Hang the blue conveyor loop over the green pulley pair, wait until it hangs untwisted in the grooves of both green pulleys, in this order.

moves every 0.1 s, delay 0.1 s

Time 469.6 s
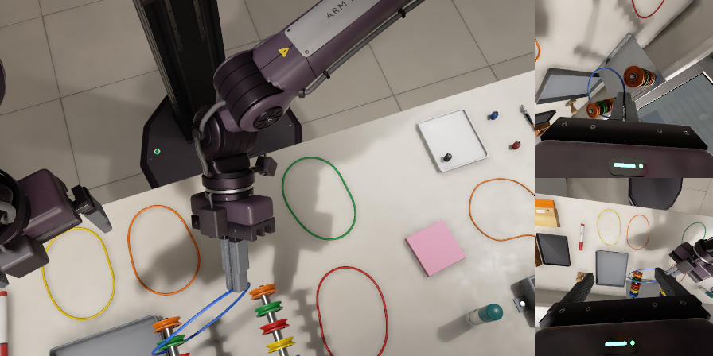C569 R438643284500600500587500550110e386560338 L487683281504554416578446470002e550614370

L518500511493503510500e521486513
L518502509493503510500e515485511
L517504506494504509500e511490509
L515505503494505508500e512501509
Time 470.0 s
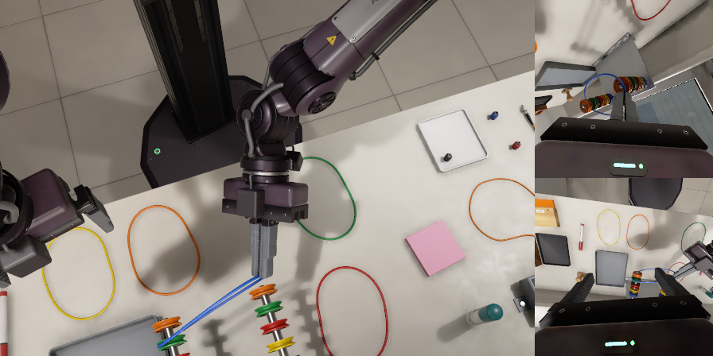C569 R439643284500600500587500550110e386560338 L495684285494545411585455472002e560608376

L514505499495506507500e515510510
L513504495497507505500e514516511
L510502492498509502500e512514509
L508499489499510500500e508510507
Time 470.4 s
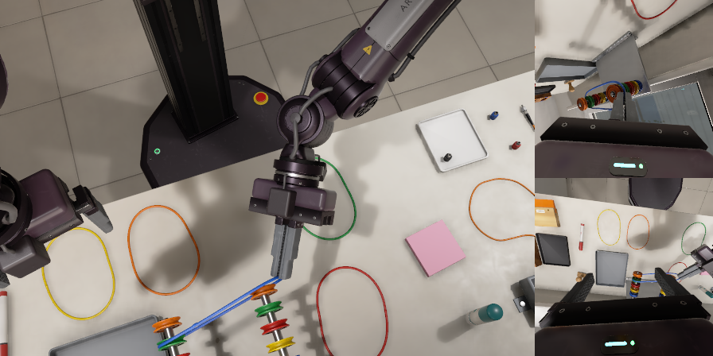C569 R439643284500600500587500550110e386560338 L501686284482538409587462467002e566611381

L507499489500509500500e507512506
L506498489500508500500e505513505
L504498492501506496500e502508502
L501496494503504494500
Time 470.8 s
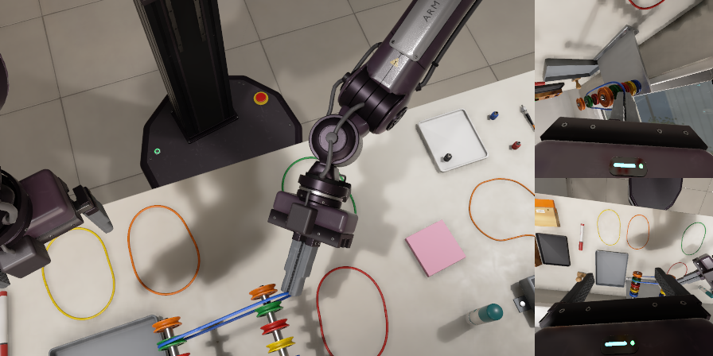C569 R439643284500600500587500550110e386560338 L504686278469537412581462455002e570616384

L500496497502502496500
hold
hold
hold
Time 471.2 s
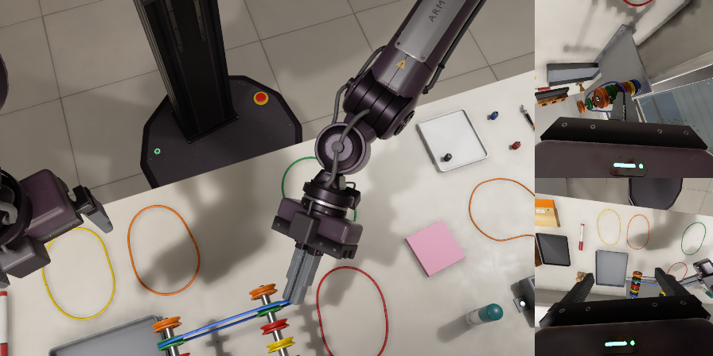C569 R439643284500600500587500550110e386560338 L504686276468541415577459451002e569615384

hold
hold
hold
hold
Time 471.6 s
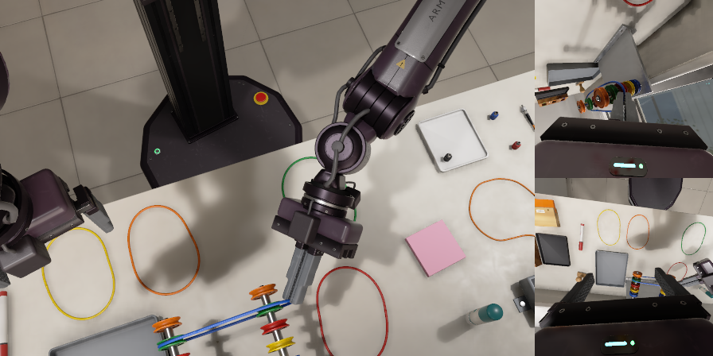C569 R439643284500600500587500550110e386560338 L504686276468541415577459451002e569615384

hold
L499497502501500497500
L497495501502500494500
L496492500502500492500
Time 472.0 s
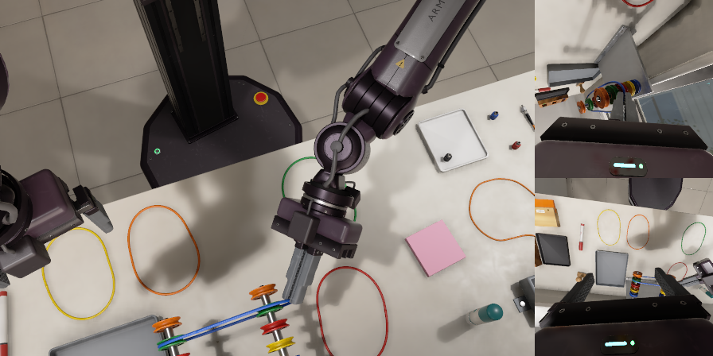C569 R439643284500600500587500550110e386560338 L504685276469542415576458451002e569614384

L495491499503500491500
L493491499504500490500
L491491499504500488500
L488492497504500487500
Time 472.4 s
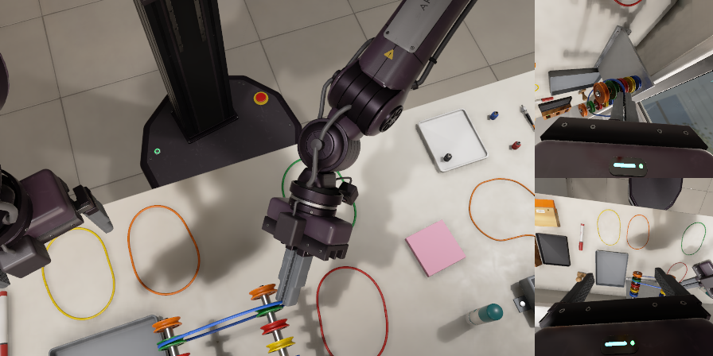C569 R439643284500600500587500550110e386560338 L502682275475550417570450449002e566608381

L485495496505500487500e474486482
L485496497504500488500
L488497498503500490500
L494498499
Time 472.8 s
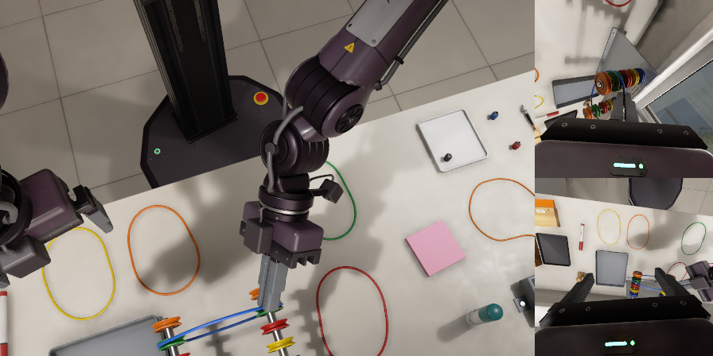C569 R439643284500600500587500550110e386560338 L495680273486559421558440445002e556602374

L499498501
L502499502500500500500
hold
hold
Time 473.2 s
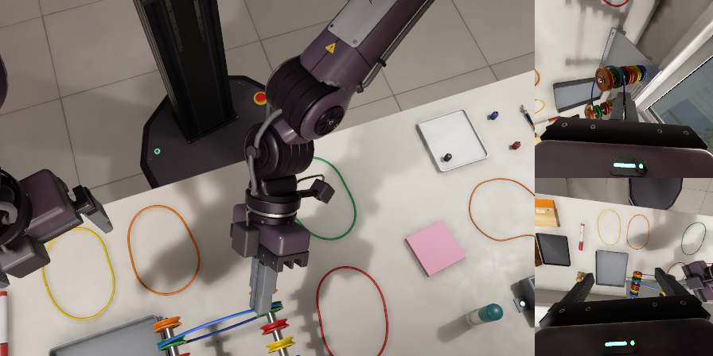C569 R439643284500600500587500550110e386560338 L494680273488561422556439444002e553601373

hold
hold
L500499502
hold
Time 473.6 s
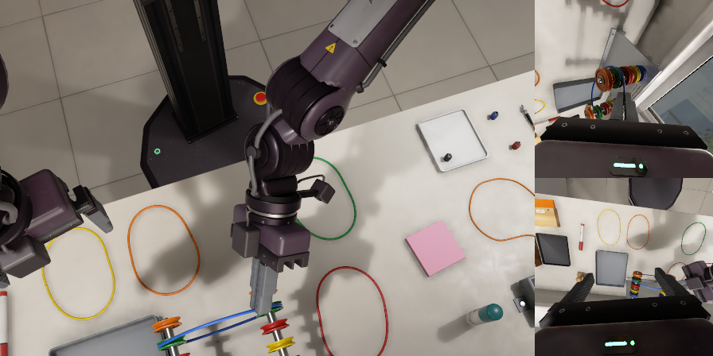C569 R439643284500600500587500550110e386560338 L494680273488561422556439444002e553601372

L501499502500500500512
hold
hold
hold
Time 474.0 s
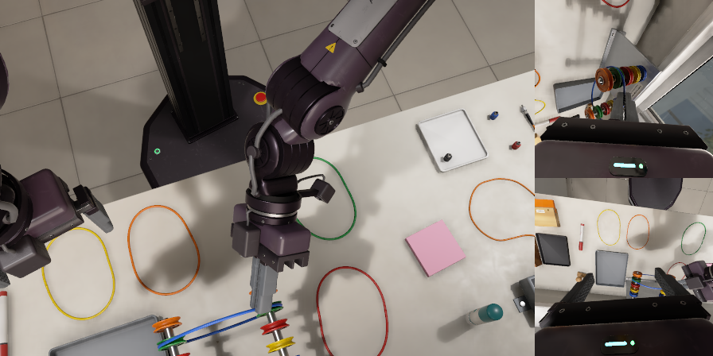C569 R439643284500600500587500550110e386560338 L494680273488561422556439444002e553601373

hold
L500497504
L501493508
L502489514
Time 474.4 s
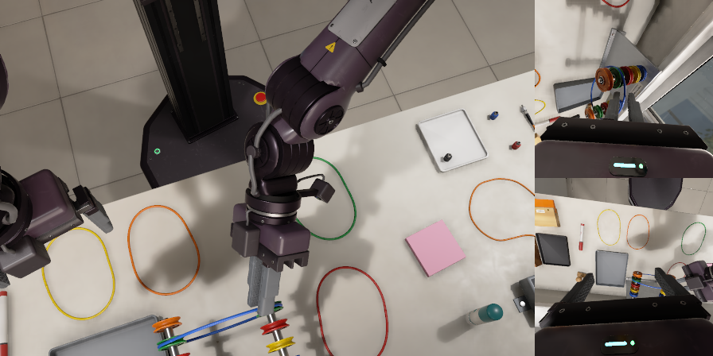C569 R439643284500600500587500550110e386560338 L494679273488561422556439444014e553601373

L503486519
L502483525e510486510
L501480533e512484513
L500478540e515483517
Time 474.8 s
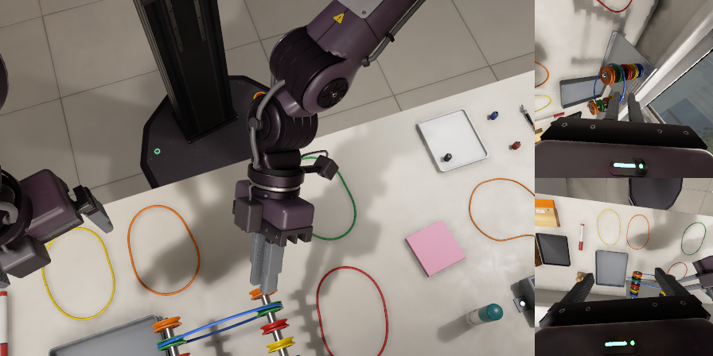C569 R439643284500600500587500550110e386560338 L495674281488561422556439444014e558596377

L500475544e515482519
L500478541e512485517
L500484532e508489513
L499491519
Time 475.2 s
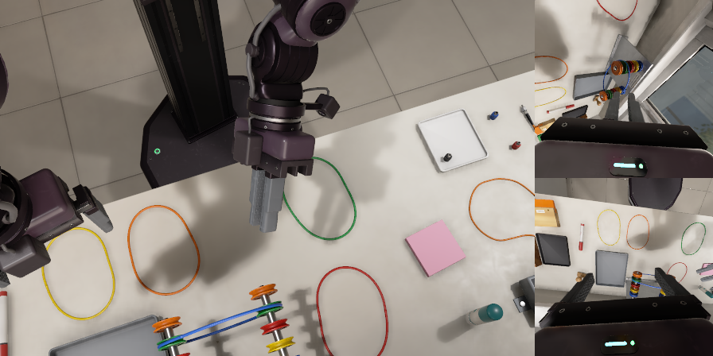C569 R439643284500600500587500550110e386560338 L495664299488561421556439444014e565588385

L499496507
hold
hold
hold
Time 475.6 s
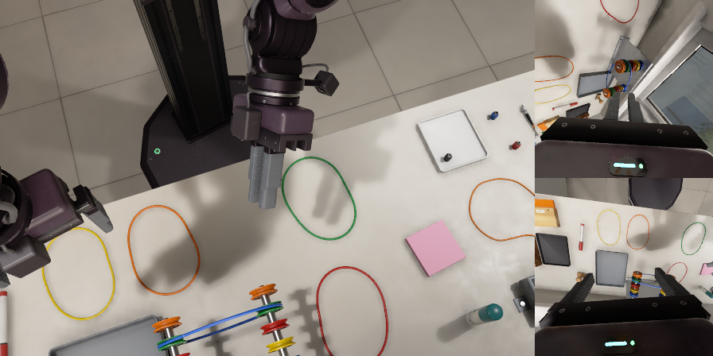C569 R439643284500600500587500550110e386560338 L495661303488561422556439444014e566586387

hold
L501499502
hold
hold
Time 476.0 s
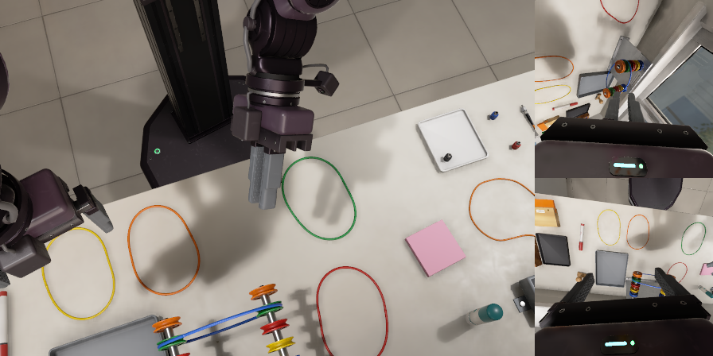C569 R439643284500600500587500550110e386560338 L495661303488561422556439444014e566586387

hold
hold
hold
hold
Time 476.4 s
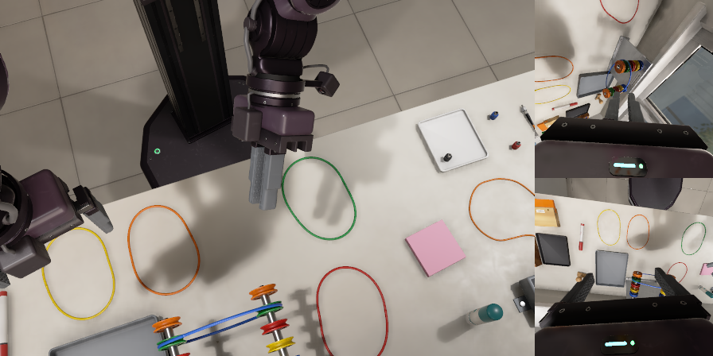C569 R439643284500600500587500550110e386560338 L495661303488561422556439444014e566587387

hold
hold
hold
hold
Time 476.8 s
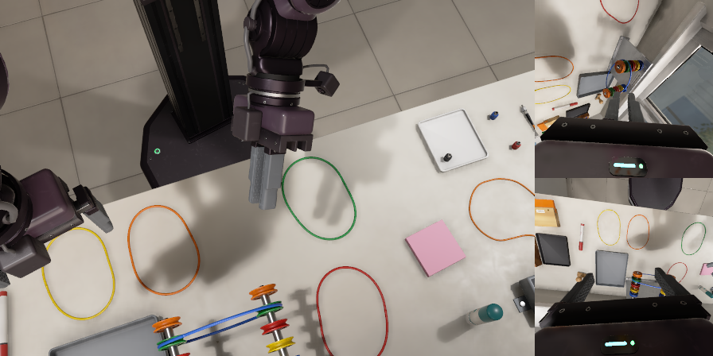C569 R439643284500600500587500550110e386560338 L495661303488561422556439444014e566587387

hold
hold
hold
hold
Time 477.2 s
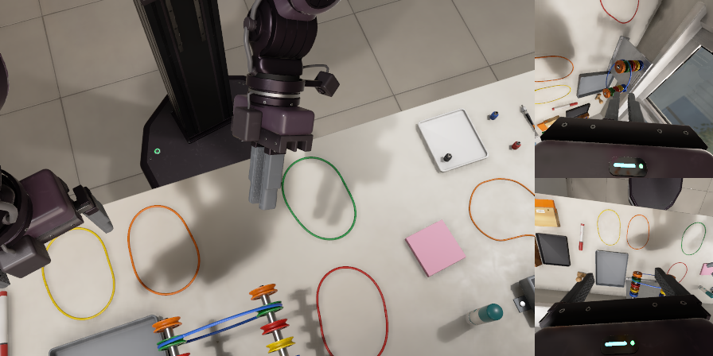C569 R439643284500600500587500550110e386560338 L495661303488561422556439444014e566587387

hold
hold
hold
hold
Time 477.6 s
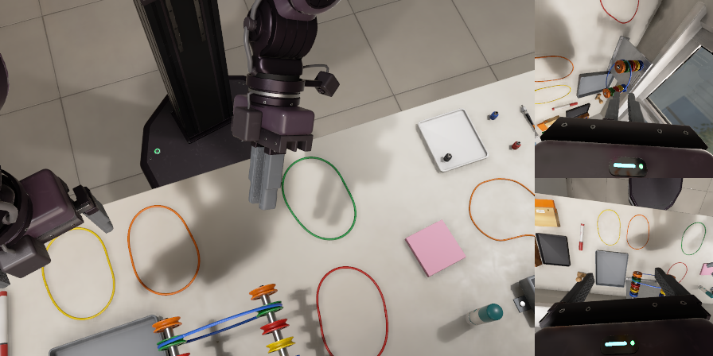C569 R439643284500600500587500550110e386560338 L495661303488561422556439444014e566587387

hold
hold
hold
hold
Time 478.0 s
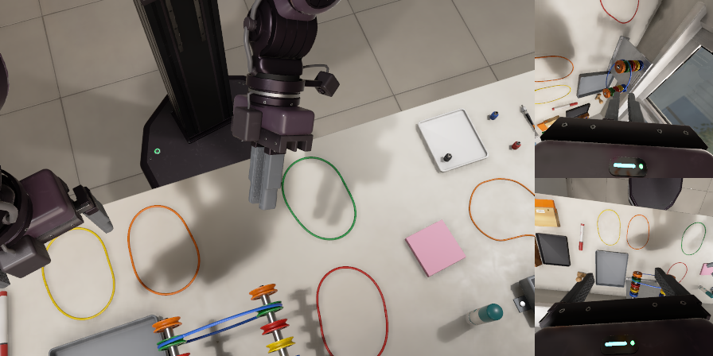C569 R439643284500600500587500550110e386560338 L495661303488561422556439444014e566587387

hold
hold
hold
hold
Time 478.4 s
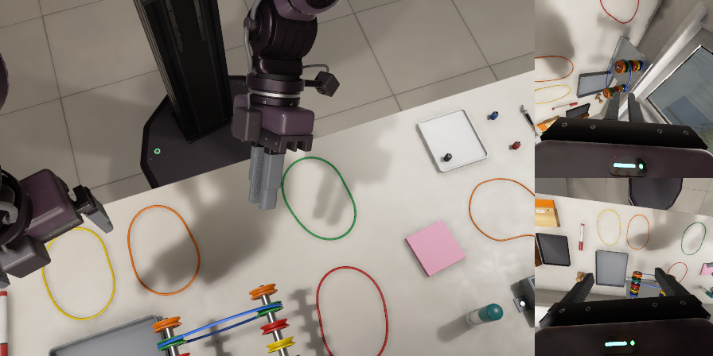C569 R439643284500600500587500550110e386560338 L495661303488561422556439444014e566587387

hold
hold
hold
hold
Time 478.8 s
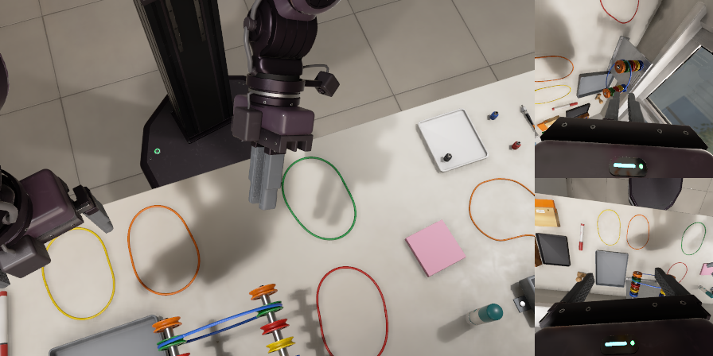C569 R439643284500600500587500550110e386560338 L495661303488561422556439444014e566587387

hold
hold
hold
hold
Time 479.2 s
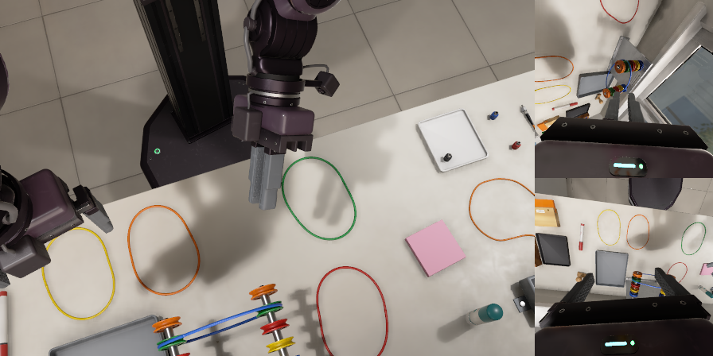C569 R439643284500600500587500550110e386560338 L495661303488561422556439444014e566587387

done
